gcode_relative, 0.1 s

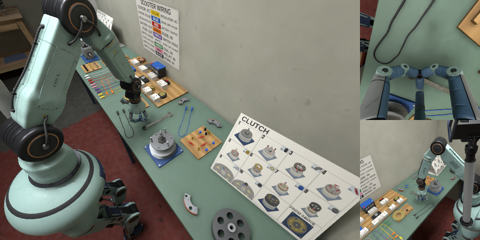R 362 138 37, 0 1 -100, 100 0 0, 7, tips 0 -12 131, 9 6 132, -10 5 132. Base. Camera 145 -526 736, 41 55 -73, 79 -62 -2

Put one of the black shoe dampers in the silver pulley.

G91 G1 X0.1 Y-18.4 Z10.0 A0.1 B0.0 C0.2 S0.0
